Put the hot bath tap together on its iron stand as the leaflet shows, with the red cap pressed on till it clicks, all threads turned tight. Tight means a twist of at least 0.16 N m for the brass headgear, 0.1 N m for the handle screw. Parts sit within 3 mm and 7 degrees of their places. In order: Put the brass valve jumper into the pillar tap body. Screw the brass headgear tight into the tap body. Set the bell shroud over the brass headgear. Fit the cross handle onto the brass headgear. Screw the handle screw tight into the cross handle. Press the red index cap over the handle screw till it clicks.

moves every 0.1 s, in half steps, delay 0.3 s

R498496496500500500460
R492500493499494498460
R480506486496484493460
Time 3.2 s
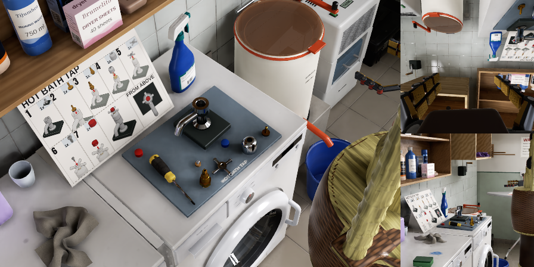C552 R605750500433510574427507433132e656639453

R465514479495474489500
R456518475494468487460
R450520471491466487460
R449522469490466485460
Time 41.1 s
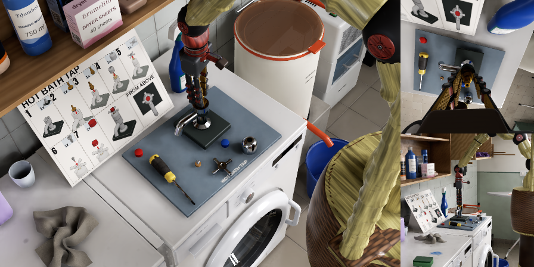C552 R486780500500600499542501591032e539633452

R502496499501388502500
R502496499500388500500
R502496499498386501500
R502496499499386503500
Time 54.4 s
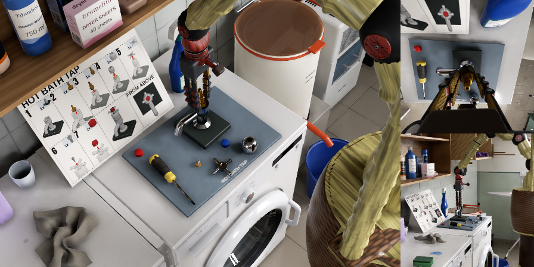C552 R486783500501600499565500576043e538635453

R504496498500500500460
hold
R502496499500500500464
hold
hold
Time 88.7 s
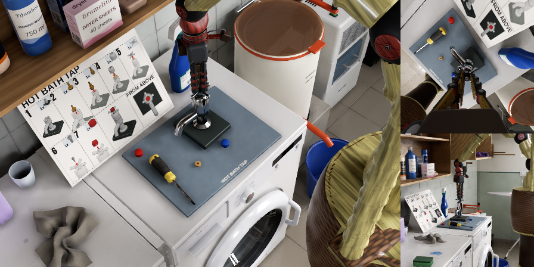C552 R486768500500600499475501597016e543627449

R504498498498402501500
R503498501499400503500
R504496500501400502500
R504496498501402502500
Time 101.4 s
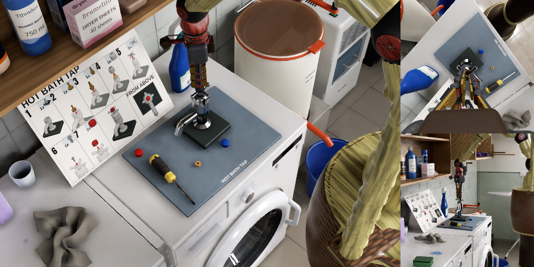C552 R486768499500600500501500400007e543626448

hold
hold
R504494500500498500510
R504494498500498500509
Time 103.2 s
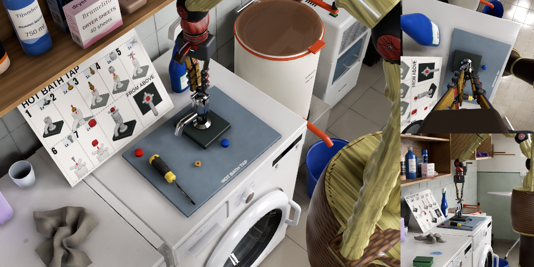C552 R486768500500600499592500461016e543626448

R502496499500386500500
R502498499498388501500
R503496501499388503500
R503496501499386503500
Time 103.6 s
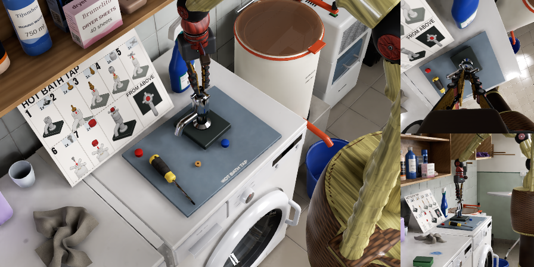C552 R486768500500600500591500542016e543626448

R504496498501386502500
R504496498500386500500
R502496499498386501500
R502496499498386501500
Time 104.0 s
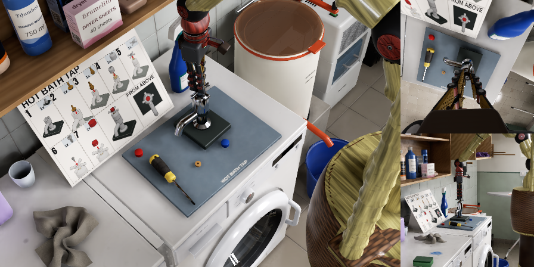C552 R486768500500600500531501595016e543626448

R502498499499388503500
R502496499499388503500
R504496498501386502500
R504496498501386502500
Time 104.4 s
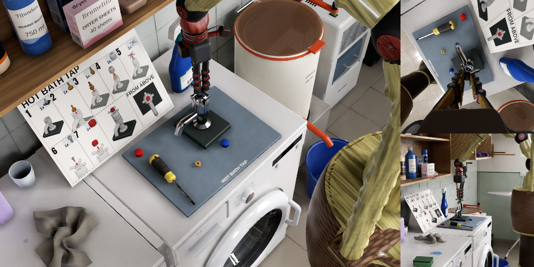C552 R486768500500600499451501587016e543627449

R504496498499386503500
R502496499498386501500
R502496499500386500500
R504498498501394502500
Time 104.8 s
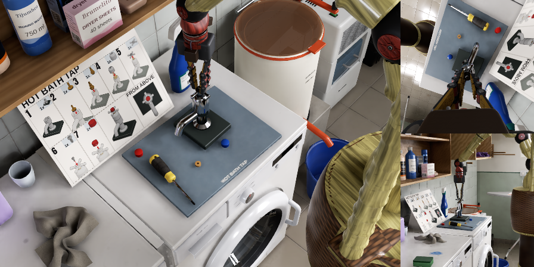C552 R486768500500600500403500523016e543627448

R504496498499434503500
R504496498498476501500
R504496498500496500500
hold
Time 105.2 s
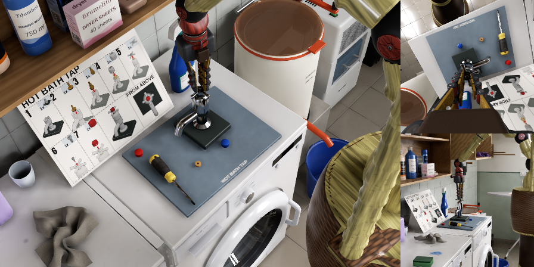C552 R486768500500600500414500449016e543627448

R504496498500500500484
hold
R503498501
R503498501500502500500
hold
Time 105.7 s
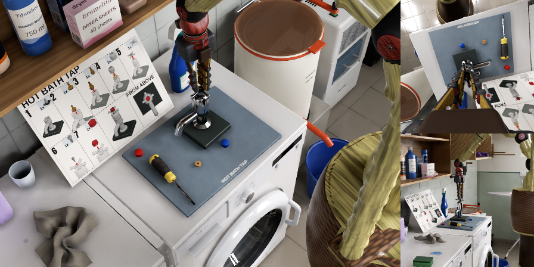C552 R486768499500600500417500445016e543627448

R504498498501504502500
R504498498501512502500
R504498498500548500500
R504498500499588498500
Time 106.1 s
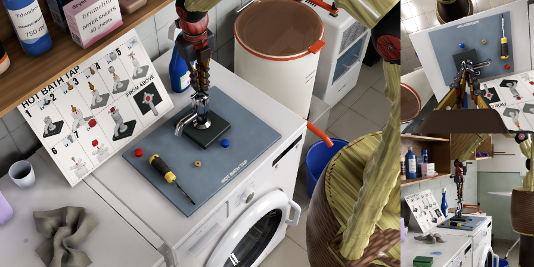C552 R486768500500600499416500446008e543627448

R504498500501610497500
R504498500502612499500
R504496500502612499500
R504496500500614500500
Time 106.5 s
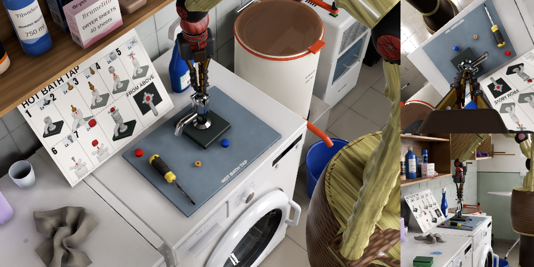C552 R486768500500600499401500486007e543627448

R504496500499614498500
R505496497501614497500
R505496497501614497500
R505496497501612497500
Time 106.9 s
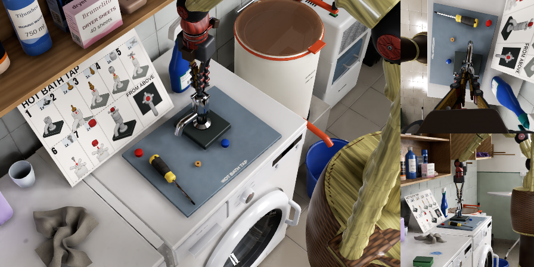C552 R486768500499600500423500564007e543627448

R505496497500612500500
R505496497500614500500
R504496498499614498500
R504496498499614498500
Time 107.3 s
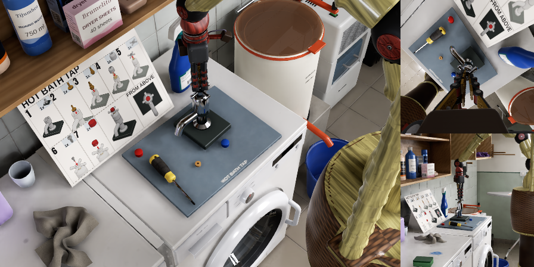C552 R486768500500600500494500600007e543627448

R503496496501614497500
R503496496501614497500
R503498496499612498500
R504498498500612500500
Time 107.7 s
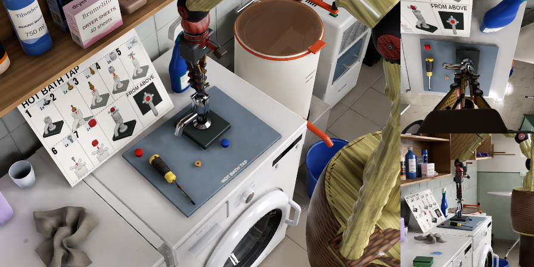C552 R486768500500600500570501572007e543627448

R504498498500614500500
R502498499501614497500
R502498499499614498500
R502498499499614498500
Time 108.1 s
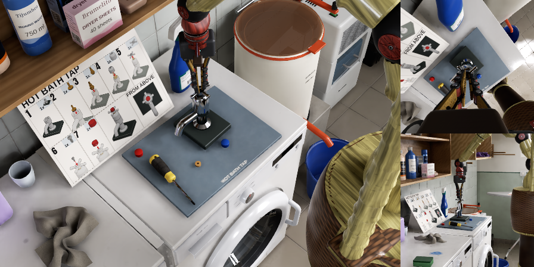C552 R486768500500600500600500498006e543626448

R502498499500614500500
R502498499502612499500
R502498499502612499500
R502498499502614499500
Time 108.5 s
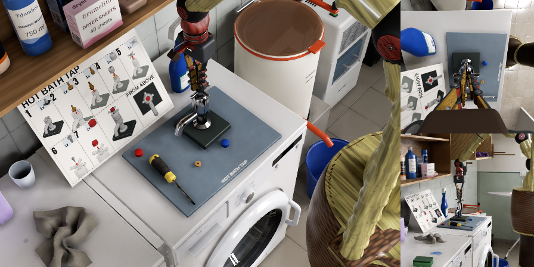C552 R486768499500600499566500425006e543627448

R503498501500614500500
R504498500500606500500
R504498500499568498500
hold
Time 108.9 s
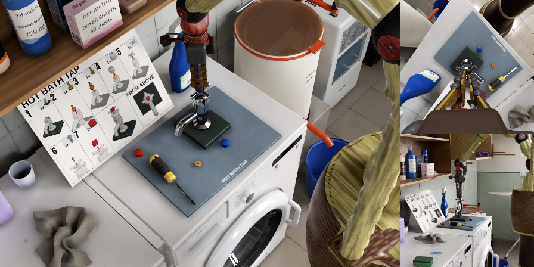C552 R486768499500600500490500401006e543627448

R504498500500504500500
hold
hold
R504498500500498500510
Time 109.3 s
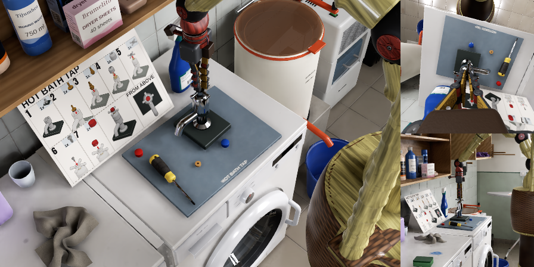C552 R486768499500600499451499413006e543627448

hold
R504498498500496500500
R504498498500488500500
R504498500500450500500
R504498500500410500500
R504498500501390502500
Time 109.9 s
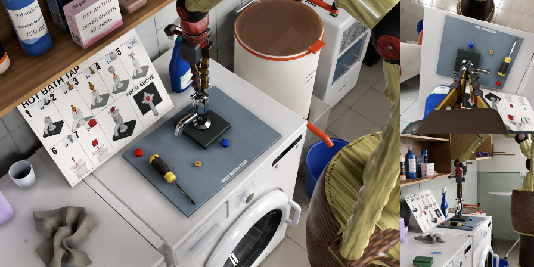C552 R486768499500600499452499412008e543627448

R502498499499386503500
R504496498498386501500
R504496498498386501500
R504496498499386503500
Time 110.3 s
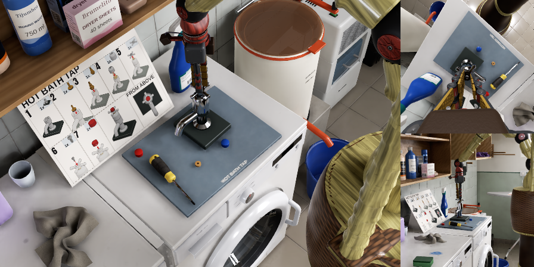C552 R486768500500600500503500400016e543627448

R504496500499386503500
R504496500499386503500
R503496501500386500500
R502496499500386500500
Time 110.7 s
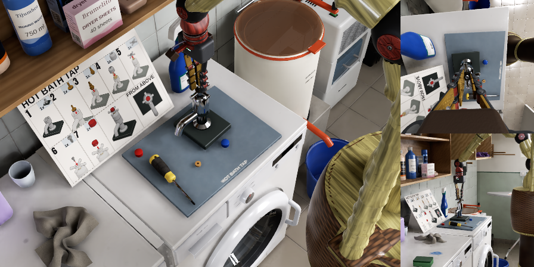C552 R486768499500600500576500435017e543627448

R502496499499386503500
R504496500499388503500
R504498500498388501500
R503498501500386500500
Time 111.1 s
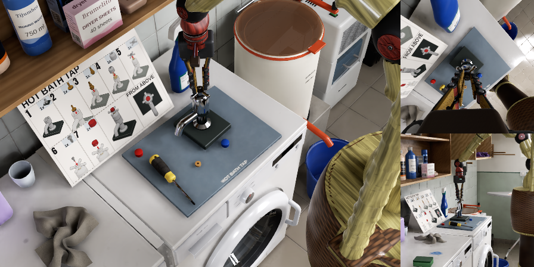C552 R486768500500600500599500512016e543627448

R502498499501386502500
R502496499499386503500
R504496498498386501500
R503496501498386501500
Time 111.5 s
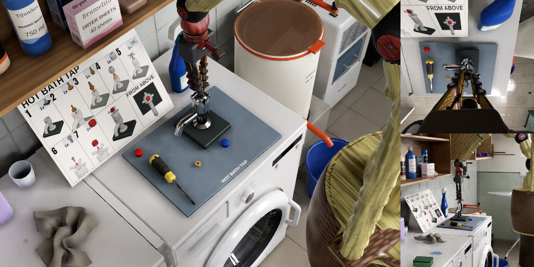C552 R486768500500600500559500581016e543627448

R502496499501386502500
R502496499501388502500
R504498498500388500500
R504496498498386501500
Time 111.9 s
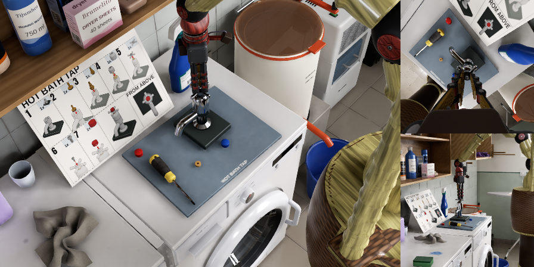C552 R486768500500600499480501598016e543627449

R504496498499386503500
R504496498499386503500
R504496498499386503500
R502496499498386501500
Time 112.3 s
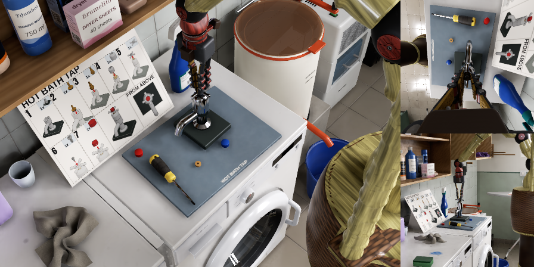C552 R486768500500600500414501552016e543627448

R502496499500394500500
R504498498501432502500
hold
hold
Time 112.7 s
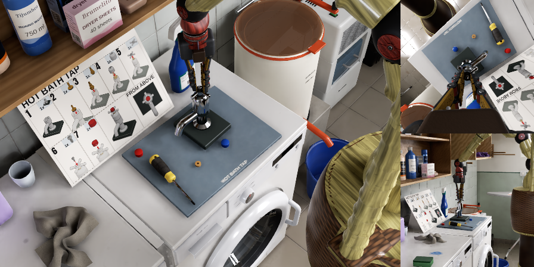C552 R486768500500600499404500472016e543627448

R502496499
R502496499500500500500
Re486504513
hold
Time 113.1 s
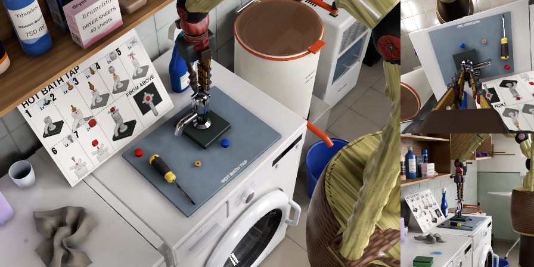C552 R486768499500600500417500445016e543627448

hold
R504496498500500500484
hold
R504496498500502500500
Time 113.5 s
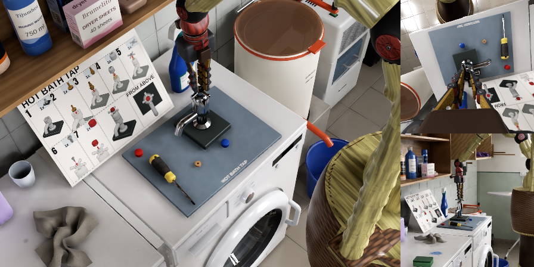C552 R486768500500600500417500445016e543626448

hold
R503498501500502500500
R502498499500510500500
R504498498500546500500
R504498498500584500500
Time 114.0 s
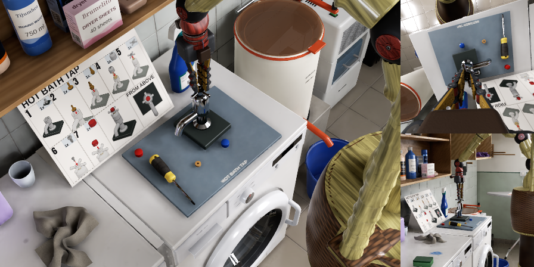C552 R486768499500600500416500445013e543626448

R504496498500602500500
R504496500502604499500
R504496500502604499500
R504496498499604498500
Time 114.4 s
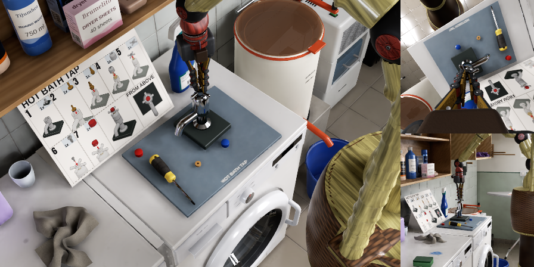C552 R486768500500600500403500474007e543626449

R504496498499606498500
R504496498500606500500
R505496497502606499500
R505496497502604499500
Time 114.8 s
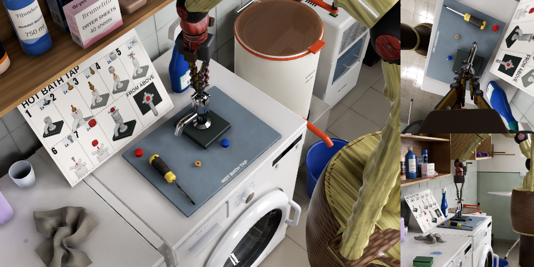C552 R486768500500600500412500548007e543626449

R505496497499604498500
R505496497499606498500
R505496496500606500500
R505496496500598500500
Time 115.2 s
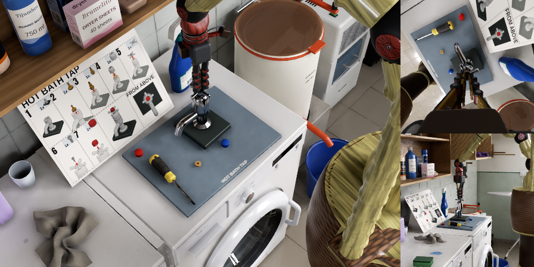C552 R486768500500600500470500595007e543626448

R503496496500562500500
R503496496500524500500
hold
hold
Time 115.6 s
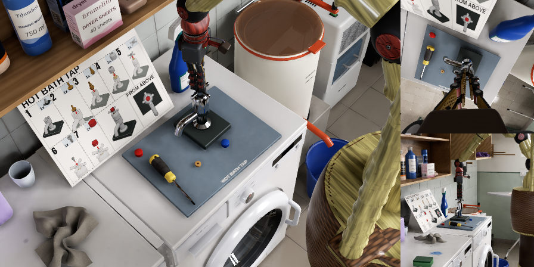C552 R486768500500600500535500594007e543626448

R503496496500520500500
R503496496500542500500
R503496496500552500500
R503496496500552500500
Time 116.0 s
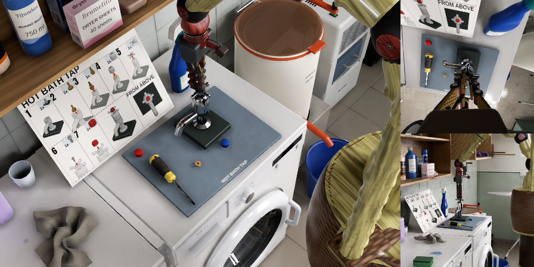C552 R486768500500600500553500585007e543626448

R503496496500552500500
R504496498500498500500
hold
hold
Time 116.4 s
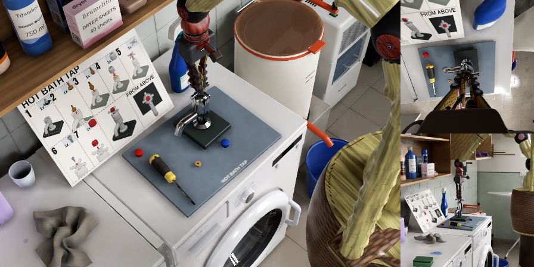C552 R486768500500600500578500563007e543626448

hold
hold
R504496498500542500500
R504496498500580500500
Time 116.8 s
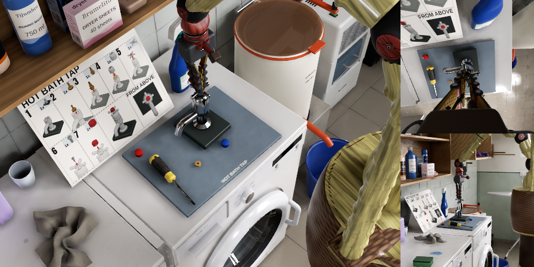C552 R486768500500600500578500563007e543626448

R504496498500564500500
R504496498500526500500
hold
hold
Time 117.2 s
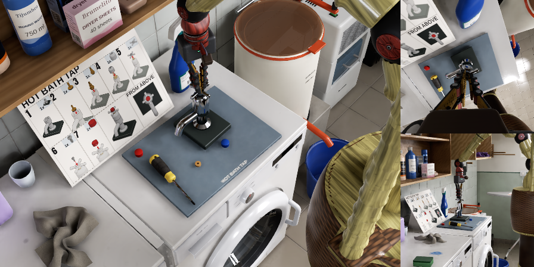C552 R486768500500600500594500533006e543626448

R502496499500500500532
R502494499
hold
R502490499
R498466496501496502500
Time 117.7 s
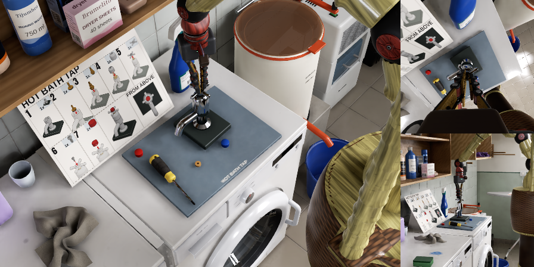C552 R486768500500600500596500529006e543626448

R490442494504492505500
R469446482506482508500
R447474468509472509500
R429510459509466509500
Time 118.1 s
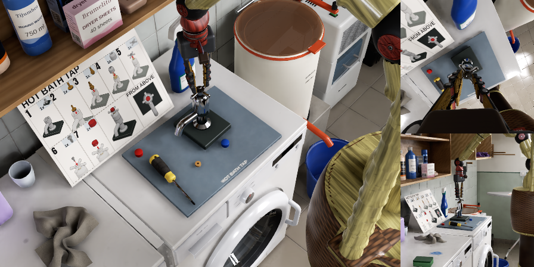C552 R486766500500600500596500530028e544625447

R418532456509464509500
R416544456509464509500
R416544456510464511500
R419544453511464513500
